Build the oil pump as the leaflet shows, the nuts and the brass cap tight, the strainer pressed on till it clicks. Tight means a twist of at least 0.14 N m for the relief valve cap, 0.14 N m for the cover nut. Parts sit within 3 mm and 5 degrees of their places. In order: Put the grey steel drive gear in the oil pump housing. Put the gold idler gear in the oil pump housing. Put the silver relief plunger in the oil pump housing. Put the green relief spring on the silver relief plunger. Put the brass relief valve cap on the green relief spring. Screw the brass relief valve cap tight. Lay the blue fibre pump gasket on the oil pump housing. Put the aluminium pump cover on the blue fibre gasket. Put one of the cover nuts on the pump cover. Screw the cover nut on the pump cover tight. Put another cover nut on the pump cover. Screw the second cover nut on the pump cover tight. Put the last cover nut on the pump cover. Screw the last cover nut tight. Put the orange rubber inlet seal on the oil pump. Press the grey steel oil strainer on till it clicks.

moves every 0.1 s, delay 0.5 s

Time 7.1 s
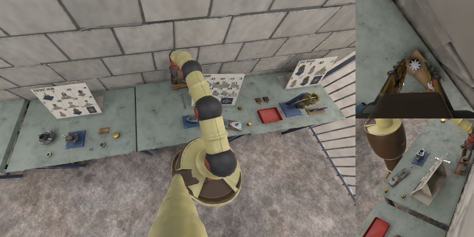C568 R494737447500600500547500588050e518616357

hold
hold
hold
hold
hold
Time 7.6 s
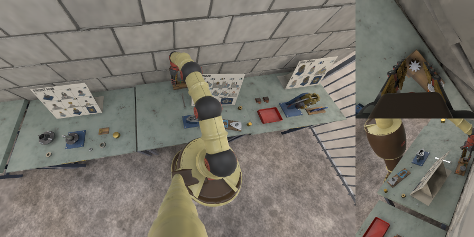C568 R495739447500600500546500589050e518618357

hold
hold
hold
hold
R501490498
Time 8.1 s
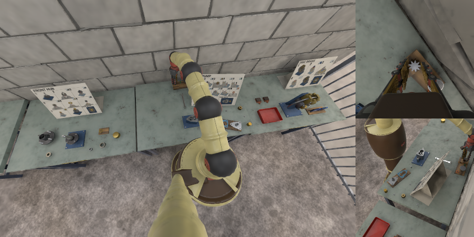C568 R495740447500600499546500589036e518619357

R501482498
R501473499
R502469496
R505466487500497500500
R509467475500495500500
R514470461500494500500
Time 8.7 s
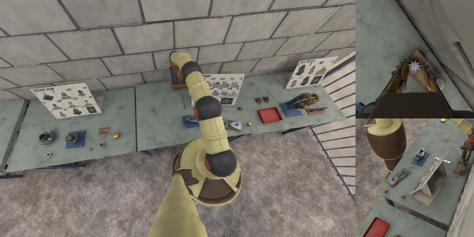C568 R495738447500600500546500589036e518618357

R518474451499493500500
R520479444499493500500
R521483441499493500500
R522486439498493500500
R522489438498493500500
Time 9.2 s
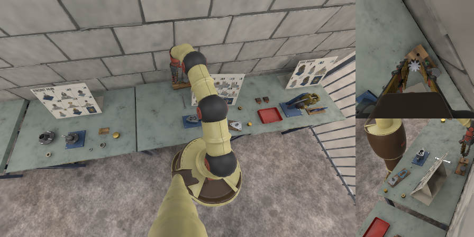C569 R497722440500600501541499591036e519601352

R522492438498493500500
R522494437499494499500
R522496437499494499500
R522498437499494500500
R523501438498494500500
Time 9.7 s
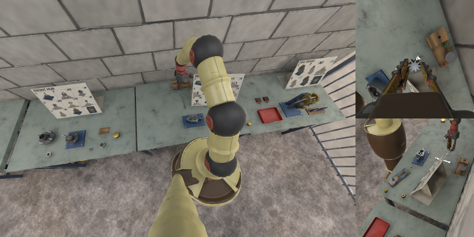C568 R507713410500600501529499596036e525573336

R523503438498494500500
R521508441499493500500
R519512445499493499500
R515517458499494499500
R509520475499495500500
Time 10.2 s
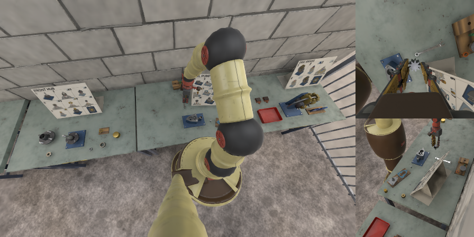C568 R518712376500600501517499598036e530557319

R505519489
R502516496500499500500
R501508499
R501501498
hold
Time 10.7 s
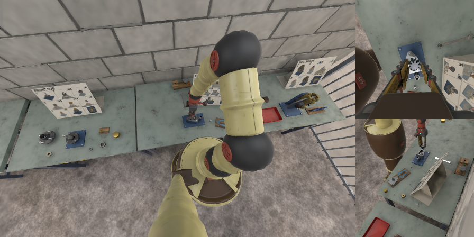C568 R527719350500600500505500600036e534553310

hold
hold
R501499500
R501499501
R500499501
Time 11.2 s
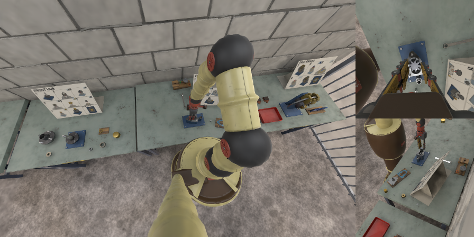C568 R527726348500600500504500600036e534558313

hold
hold
hold
R502499499
R502501499
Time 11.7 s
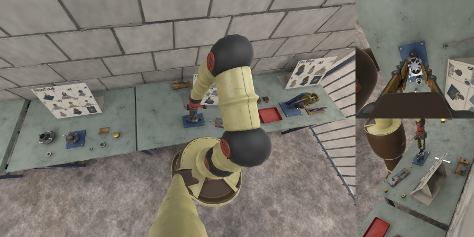C568 R527726348500600500504500600036e534558314

R502502499
R502502498
R502502498
R502502498
R502502498
R502502498
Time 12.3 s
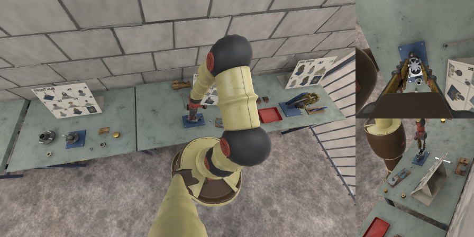C568 R527727348500600500504500600036e534559314

R502502498
R502502498
R501503499
R501503499
R501503499
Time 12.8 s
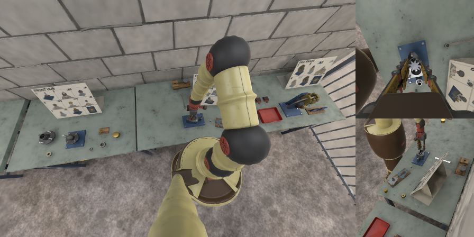C568 R528729348500600500504500600036e534560316

R501503499501500500500
R501503499
R501502499
R501501500
R501500500
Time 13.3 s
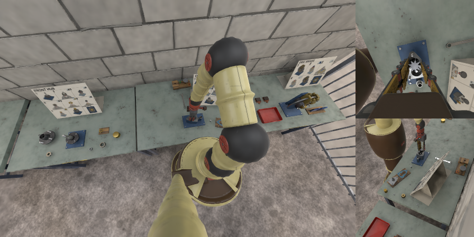C568 R528731348500600500504500600036e533562317

hold
hold
hold
hold
R501498499
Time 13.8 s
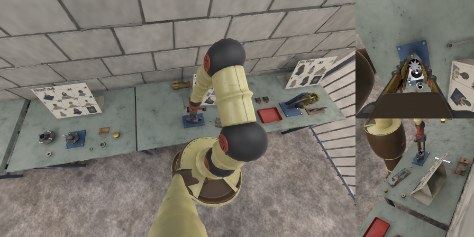C568 R528734348500600500504500600036e533564319

R501497499
hold
hold
hold
R501499499500500500515
R501499499500500500507
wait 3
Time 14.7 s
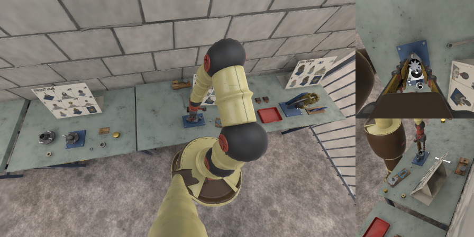C568 R528733348500600501504499600036e533564319

hold
hold
hold
R501492499
R501486498
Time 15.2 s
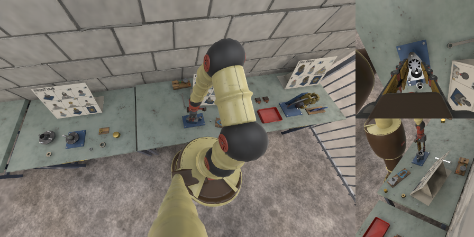C568 R528734348500600501504499600042e533564319

R504484494500501500500
R508485487500504500500
R517484478500510500500
R527482471500516500507
R541483471500525500500
R552485476500532500500
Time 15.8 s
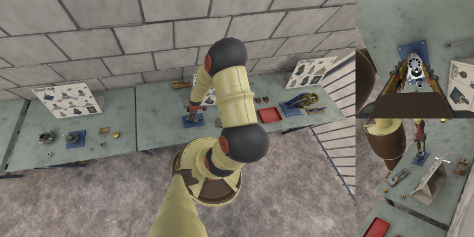C568 R528731347500600501504499600043e533562316

R560490485499537500500
R563494494499540500500
R563499502499539499500
R563501507499537499500
R563504511499535499500
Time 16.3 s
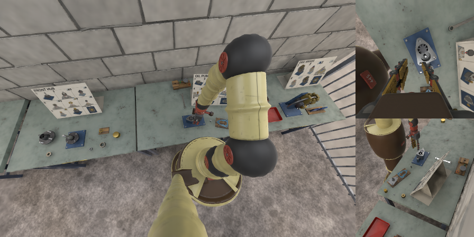C568 R540722336500600501528499596043e542553306

R562505515500533498500
R561507519500530498500
R559508522500528498500
R558510524499526498500
R557511527500524498500
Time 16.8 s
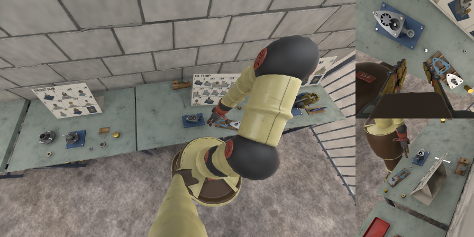C568 R572720334499600501583501555050e562552303

R555512529500522498500
R553513531500521499500
R551514534500519499500
R549515536501518498500
R546516539501517498500
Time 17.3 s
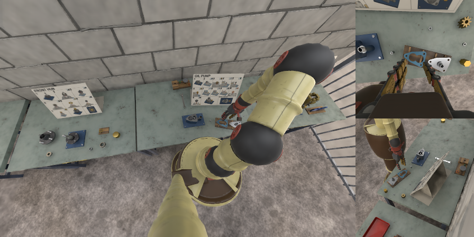C568 R604725344499600500600501503050e580561308

R542516540501515499500
R534516540501512499500
R525514536501510498500
R515510526501506498500
R507505516501503499500
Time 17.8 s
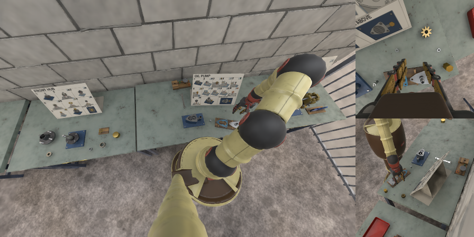C568 R632733361499600500594501465050e596576317

R502501507
R500499502
R500498500
hold
hold
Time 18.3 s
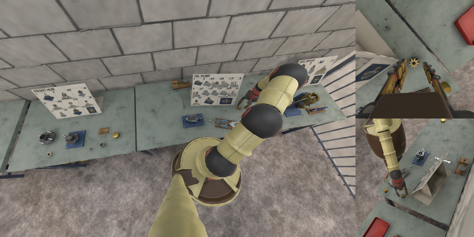C568 R648741379500600499584500446050e603593326

hold
R498498499
hold
hold
hold
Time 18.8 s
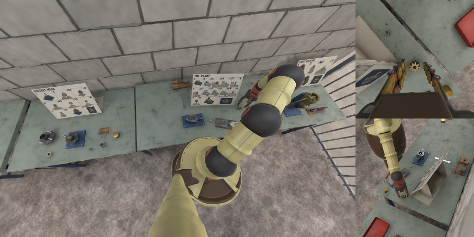C568 R649742382500600500584500446050e604595328

R497500496500501500500
R495502493500502500500
R494505491500503500500
R495508492500503500500
R496510494500502500500
R498508497
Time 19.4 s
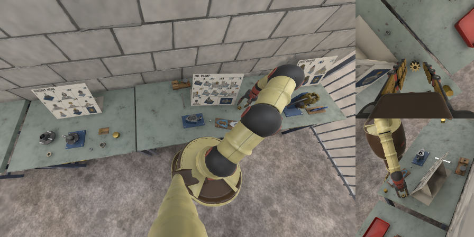C568 R649742382500600500584500445050e604595328

R500503499
hold
R499498499
R499498499500500500476
hold
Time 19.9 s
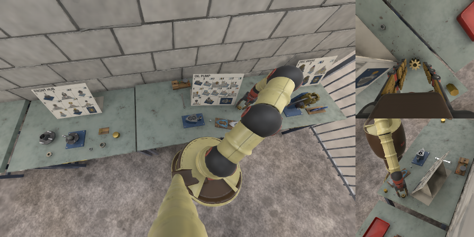C568 R647747379500600500581500442050e604596328

hold
hold
hold
hold
hold
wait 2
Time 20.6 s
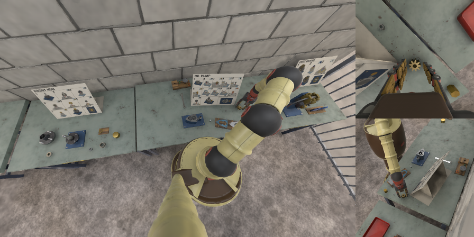C568 R647748379500600500581500442050e605597328

hold
hold
hold
R499492499
R497485498
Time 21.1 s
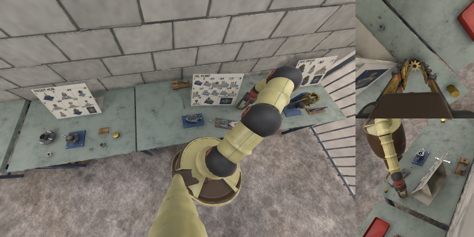C568 R647748379500600500581500442036e605597328

R491476495
R482470490500499500500
R469466487500497500500
R456467484500496500500
R447472483499494500500
R443477482499493501500
R442481482499492501500
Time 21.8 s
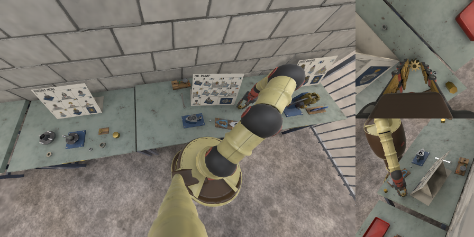C568 R645743378500600500581500442036e602592326

R442484482499492501500
R441486483499491501500
R440488483500490501500
R439490483500489501500
R439492483499488501500
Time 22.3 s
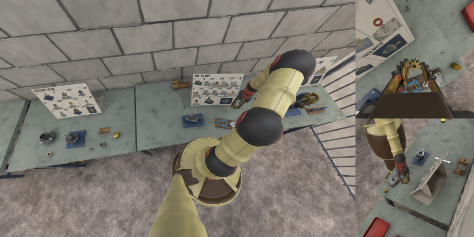C568 R623728371501600501586499449036e588573320

R439493483499487501500
R439495483500486502500
R440496484500485502500
R440498483499485501500
R440501484499484501500
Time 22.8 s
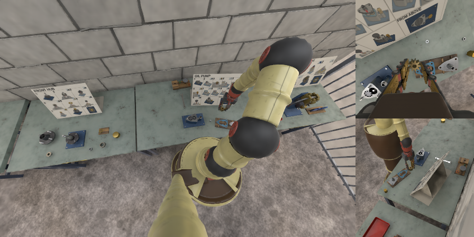C568 R591721362502600501594499465036e570560315

R442503485500484502500
R452505487500486502500
R464507489500489501500
R478510493500493501500
R490512497
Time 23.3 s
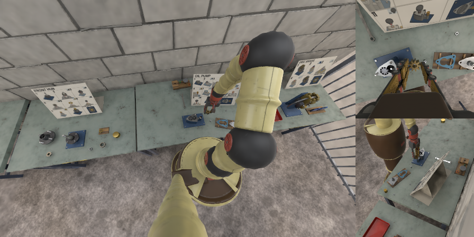C568 R559719354502600500600498490036e552555311

R498513499500499502500
R501512499500499501500
R501507499
hold
hold
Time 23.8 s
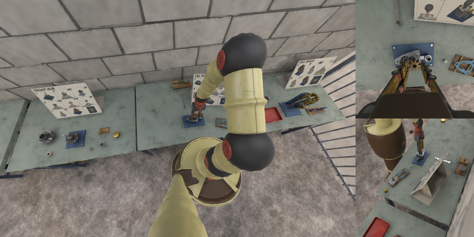C568 R536723349502600501599498513036e539556312

hold
hold
hold
R502499500
R503499500
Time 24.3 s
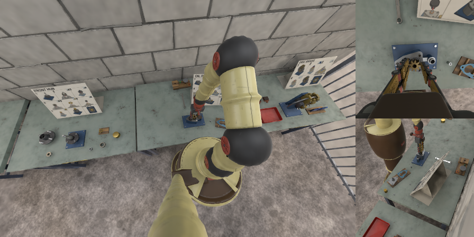C568 R535729348500600501599500514036e538560315

hold
hold
hold
R501499499
R502502499
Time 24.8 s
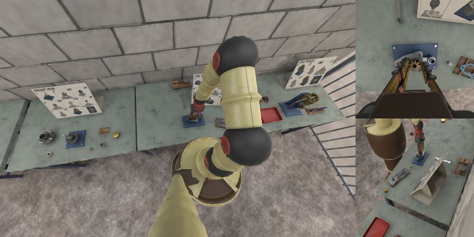C568 R535729349500600501599500514036e538560316

R502504499
R501504499
R501503499
R501503499
R501504499
R501504499
